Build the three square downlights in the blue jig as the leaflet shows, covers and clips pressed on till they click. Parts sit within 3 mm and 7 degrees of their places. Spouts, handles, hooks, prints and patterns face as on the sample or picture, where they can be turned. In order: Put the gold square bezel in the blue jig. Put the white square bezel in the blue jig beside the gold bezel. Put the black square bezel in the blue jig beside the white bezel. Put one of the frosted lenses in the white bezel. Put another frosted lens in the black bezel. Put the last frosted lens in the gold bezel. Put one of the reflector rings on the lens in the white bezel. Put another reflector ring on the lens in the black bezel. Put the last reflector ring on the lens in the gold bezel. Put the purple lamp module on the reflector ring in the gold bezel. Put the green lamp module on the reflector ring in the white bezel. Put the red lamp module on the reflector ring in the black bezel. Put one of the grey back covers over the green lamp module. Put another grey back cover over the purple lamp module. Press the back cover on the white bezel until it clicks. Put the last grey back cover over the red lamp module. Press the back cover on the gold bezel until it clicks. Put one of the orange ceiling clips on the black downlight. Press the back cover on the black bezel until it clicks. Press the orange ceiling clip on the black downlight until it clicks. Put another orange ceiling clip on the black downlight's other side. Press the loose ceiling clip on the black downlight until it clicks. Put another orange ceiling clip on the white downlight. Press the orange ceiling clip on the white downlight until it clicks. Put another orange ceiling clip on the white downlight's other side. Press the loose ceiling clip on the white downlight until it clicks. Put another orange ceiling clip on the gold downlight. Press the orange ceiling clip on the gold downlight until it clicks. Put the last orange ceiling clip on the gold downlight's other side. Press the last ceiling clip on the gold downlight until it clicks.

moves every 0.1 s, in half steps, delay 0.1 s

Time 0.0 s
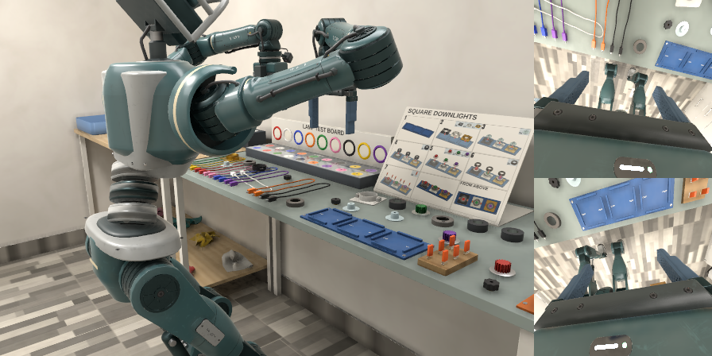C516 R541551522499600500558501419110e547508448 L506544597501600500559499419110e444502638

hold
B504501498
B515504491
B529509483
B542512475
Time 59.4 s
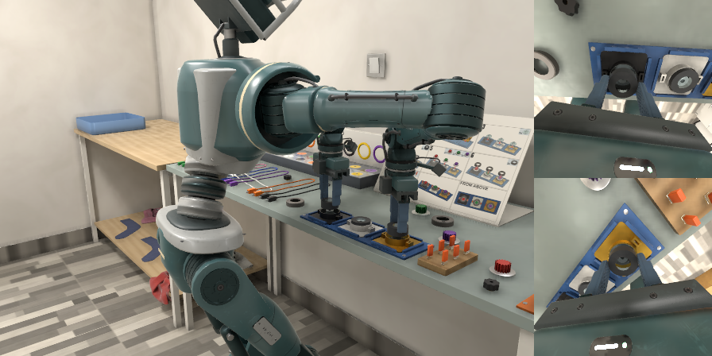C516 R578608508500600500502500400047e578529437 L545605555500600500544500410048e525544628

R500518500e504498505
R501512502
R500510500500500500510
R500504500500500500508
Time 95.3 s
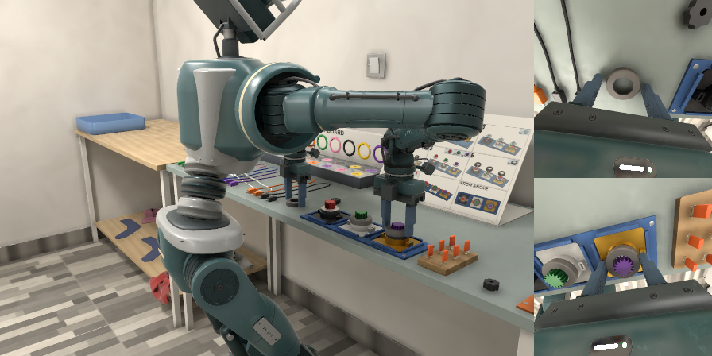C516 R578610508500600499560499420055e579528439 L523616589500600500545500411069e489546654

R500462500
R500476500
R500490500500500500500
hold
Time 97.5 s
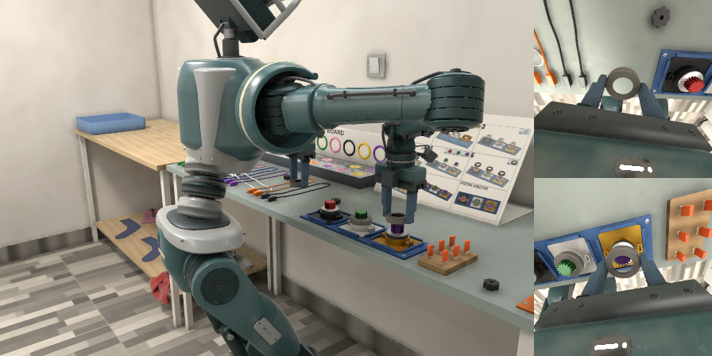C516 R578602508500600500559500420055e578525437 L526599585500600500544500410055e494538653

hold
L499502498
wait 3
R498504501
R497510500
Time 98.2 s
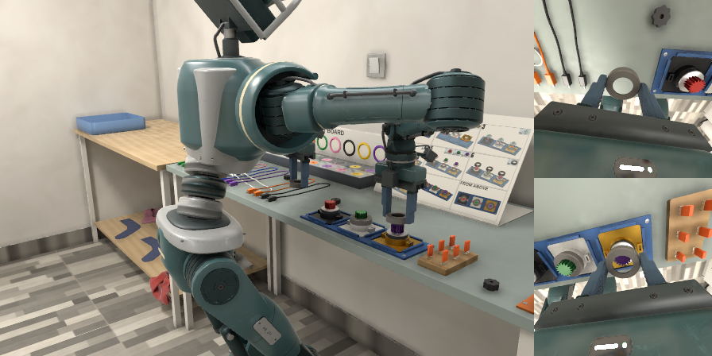C516 R578602508500600500559500420055e578525437 L525600585500600500544500410055e494538653

R499518498
R499522498
R500524500
R500524500
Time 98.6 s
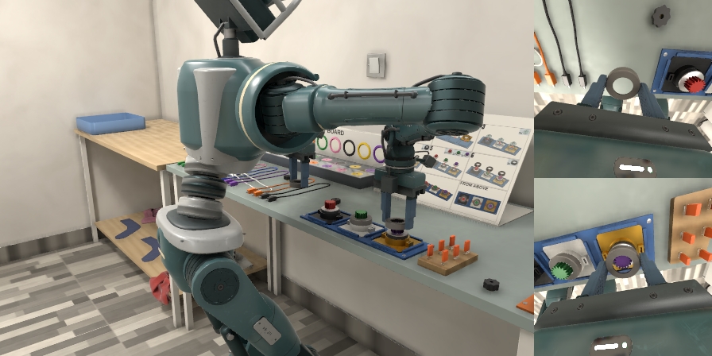C516 R578606508500600500559500420055e578527437 L525600585500600500544500410055e494538653

R500520500
R500514500
R500512500
R500510500
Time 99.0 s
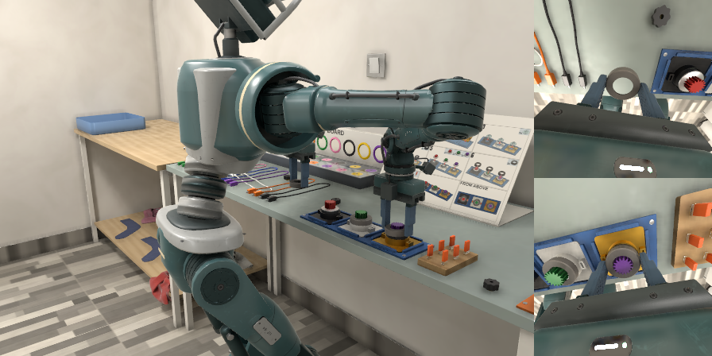C516 R578610508500600500560500420055e579528438 L525600585500600500544500410055e494538653

R500510500
hold
hold
R500492500
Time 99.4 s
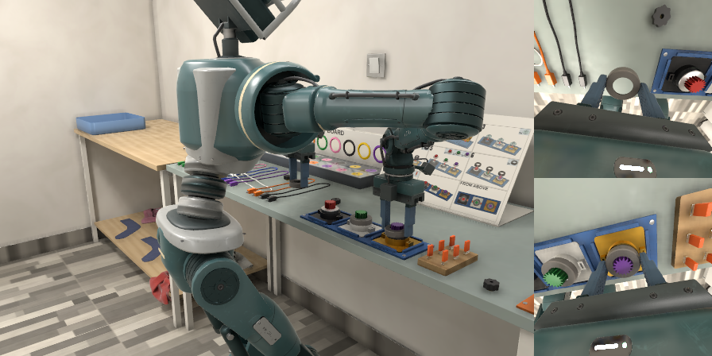C516 R578610508501600499559499420055e579529439 L525600585500600500544500410055e494538653

R500474500
R502462499
R499462498
R500474500
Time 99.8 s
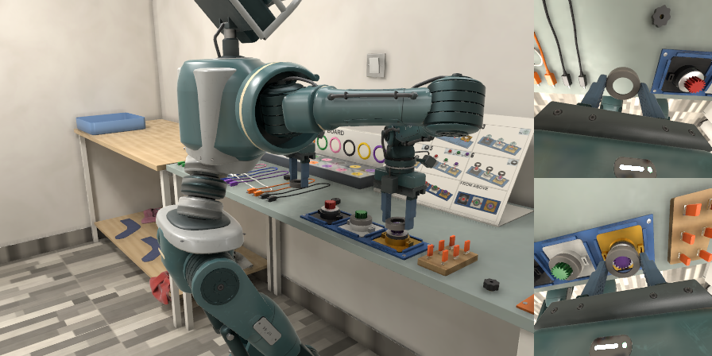C516 R578605508500600500559500420055e578527437 L525600585500600500544500410055e494538653

hold
R500498500
hold
hold
R500504500497500505500
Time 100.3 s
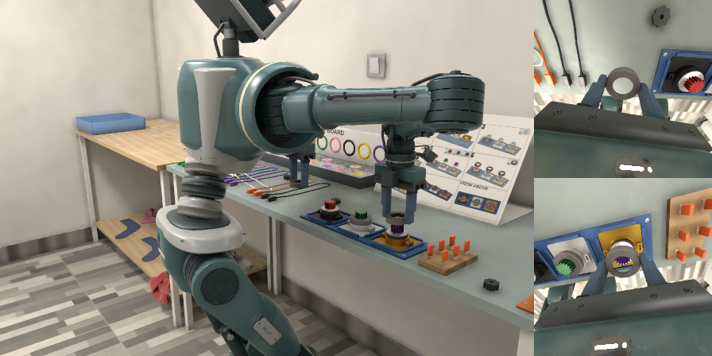C516 R578602508500600500559500420055e577526436 L525600585500600500544500410055e494538653

R498510501495500509500
R500518503495500507500
R500524500
R502526499e505504509
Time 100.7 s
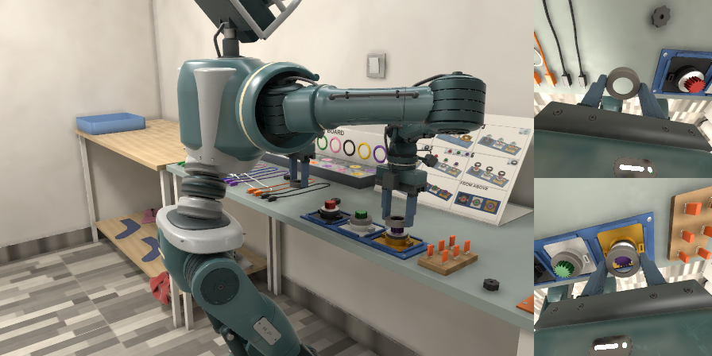C516 R578605509496600497559500420055e579527439 L525600585500600500544500410055e494538653

R500524500
R501516502
R500514500
R500512500
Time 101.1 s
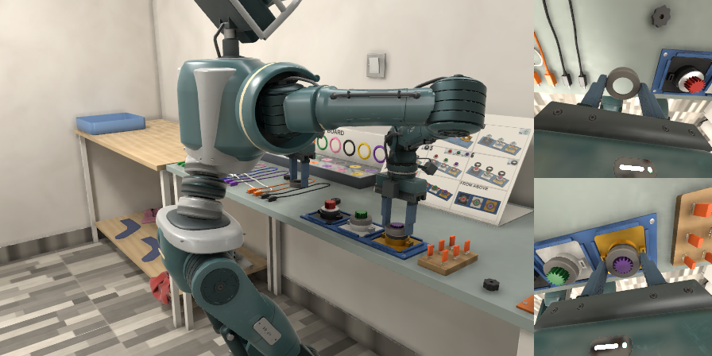C516 R578609508496600497559500420055e580528440 L525600585500600500544500410055e494538653

R500512500
hold
hold
hold
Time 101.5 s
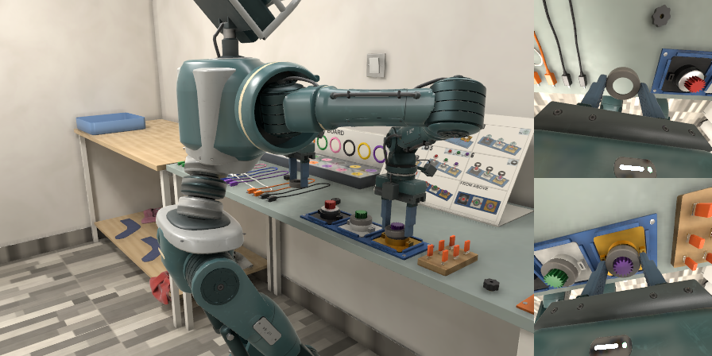C516 R578610508497600496559499419055e580528441 L525600585500600500544500410055e494538653

R500492500
R500474500
R500460500
R499460498
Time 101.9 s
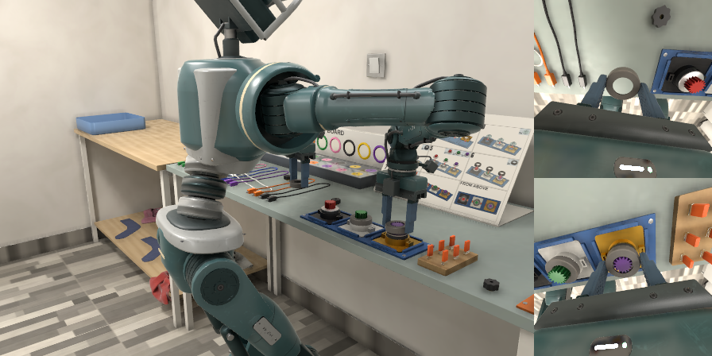C516 R578607508496600497559500420055e580528440 L526600585500600500544500410055e494538653

R500476500
R500490500
hold
hold
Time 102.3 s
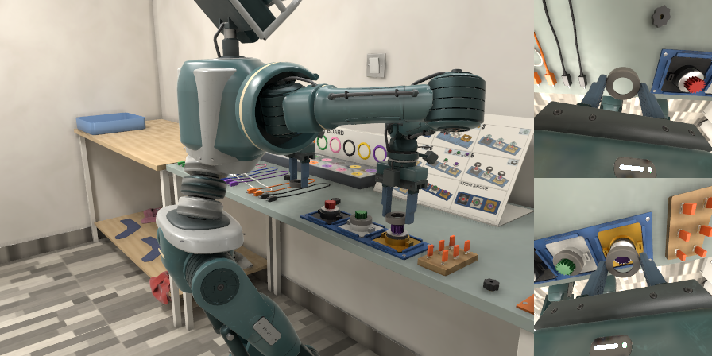C516 R578602508496600497559500420055e579526438 L526600585500600500544500410055e494538653

hold
R500504500502500506500
R502508499506500511500
R502514499
R500520500
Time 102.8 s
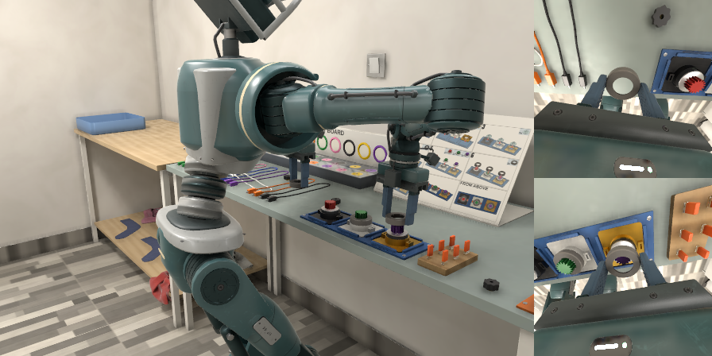C516 R578603508492600499559504420055e578526437 L525600585500600500544500410055e494538653

R500522503
R500520500
R500514500
R500508500
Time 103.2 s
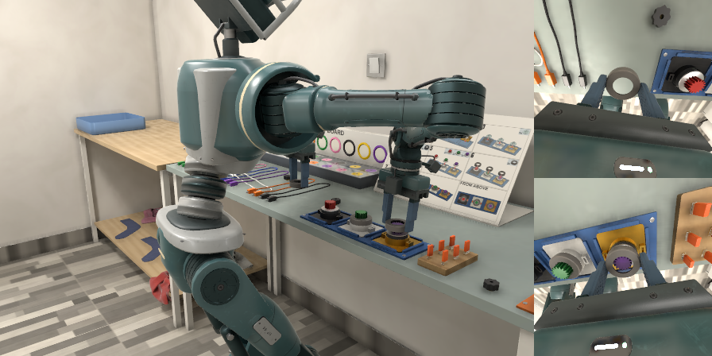C516 R578607508491600499559505420055e579528438 L525600585500600500544500410055e494538653

R500504500
hold
hold
hold
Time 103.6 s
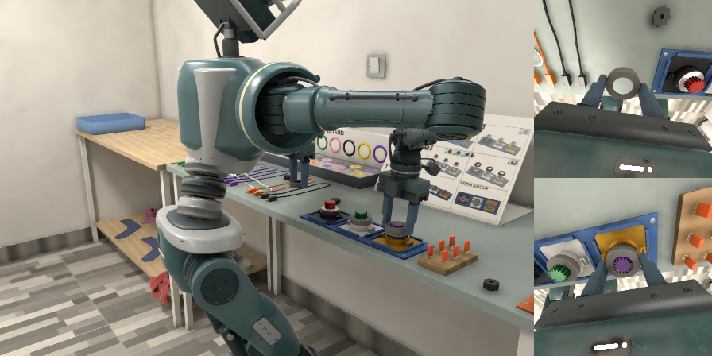C516 R578609508491600499559505420055e579529438 L525600585500600500544500410055e494538653

R501500502
R501502502
R500504500
R500506500
R500508500
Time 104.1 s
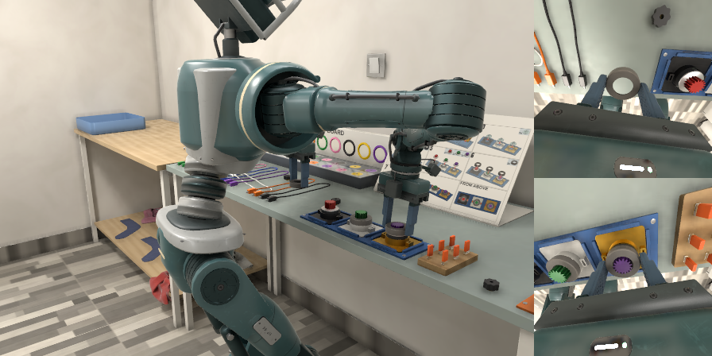C516 R578609508491600499559505420055e579529438 L525600585500600500544500410055e494538653

R500508500
R500506500
R500506500e501498502
R500506500e501498502
